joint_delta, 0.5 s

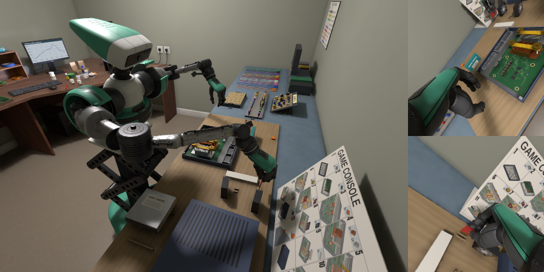R joints 100 24 -93 63 65 -60 47, 715 -115 90, 0 0 -100, 100 -1 0, 0, tips 15 40 123, 23 52 125, 6 53 124, -10 41 58, -21 40 53. L joints 145 107 -119 134 88 -72 5, 399 321 163, 1 0 -100, -91 42 0, 32, tips 15 -23 124, 24 -70 125, 6 -70 125, -10 -40 66, -21 -39 60. Torso joints 207. Base. Camera 698 -702 644, -29 78 -55, 94 34 -1

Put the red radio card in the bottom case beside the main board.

R572566518686492409592500t505533482i495480490m499484491r499501498l500501499 L501499501500501499501501t500500500i500499500m500500500r500500500l500500499 B500500500
